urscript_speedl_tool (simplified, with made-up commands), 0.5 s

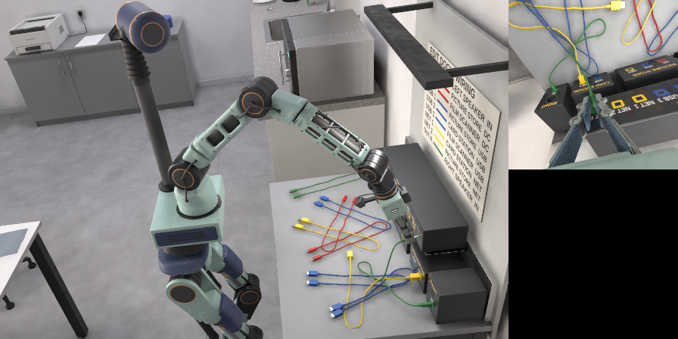R 320 977 1031, 37 93 2, -2 -1 100, 11. Base. Camera 1160, -8 55 83, 99 13 0

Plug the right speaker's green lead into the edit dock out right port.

speedl(in_tool([0.050, 0.002, -0.028, 0.00, 0.00, 0.00]), a=5)
rq_move(254)
set_base([0.001, 0.000, 0.001])
